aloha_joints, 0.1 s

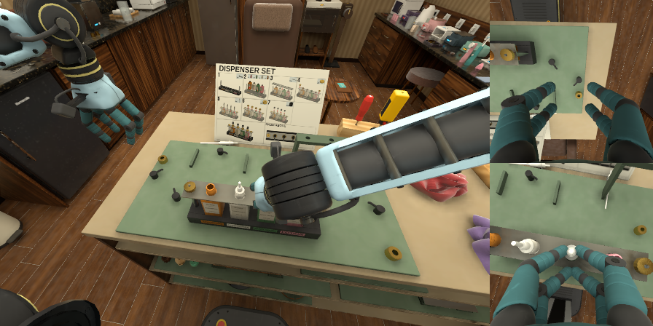R joints 128 20 -112 133 -97 67 13, 373 -18 169, 48 6 -88, 17 -98 3, 8, tips 19 -11 131, 19 12 131, -19 6 130, -19 -6 130. L joints 141 65 -127 101 -69 97 120, 444 349 258, 0 0 -100, 0 100 0, 44, tips 19 30 131, 19 -30 131, -19 -30 131, -19 30 131. Torso joints 698. Base. Camera 131 12 546, 66 9 -74, 13 -99 0
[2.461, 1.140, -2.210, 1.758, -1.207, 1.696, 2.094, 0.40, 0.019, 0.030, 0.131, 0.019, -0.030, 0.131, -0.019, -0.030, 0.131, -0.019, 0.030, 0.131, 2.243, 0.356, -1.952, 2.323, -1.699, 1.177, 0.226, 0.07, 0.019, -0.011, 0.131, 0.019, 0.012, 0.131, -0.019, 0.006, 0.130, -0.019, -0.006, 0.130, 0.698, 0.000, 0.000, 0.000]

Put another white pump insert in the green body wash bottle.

[2.461, 1.140, -2.210, 1.758, -1.207, 1.696, 2.094, 0.39, 0.019, 0.030, 0.131, 0.019, -0.030, 0.131, -0.019, -0.030, 0.131, -0.019, 0.030, 0.131, 2.232, 0.348, -1.965, 2.326, -1.721, 1.170, 0.243, 0.00, 0.019, -0.004, 0.127, 0.019, 0.000, 0.126, -0.019, -0.004, 0.126, -0.019, 0.004, 0.126, 0.698, 0.000, 0.000, 0.000]
